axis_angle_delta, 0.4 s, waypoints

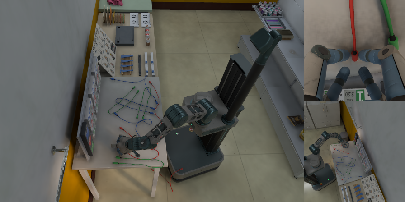R 680 77 828, 36 -48 -80, 91 -3 42, 31, tips 0 -25 158, 25 0 158, 0 25 157, -26 0 158. Base. Camera 750 764 2189, -23 -57 -79, -94 33 4

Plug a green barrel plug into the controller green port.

position: 0.0 0.0 -0.4; rotation: 0.11 0.08 0.99 0.1; gripper: 1.6; thumb: 0.0 0.6 0.0; index: -0.5 0.0 0.0; middle: 0.0 -0.4 0.0; ring: 0.5 0.0 -0.1
base: 0.0 0.0 -0.1
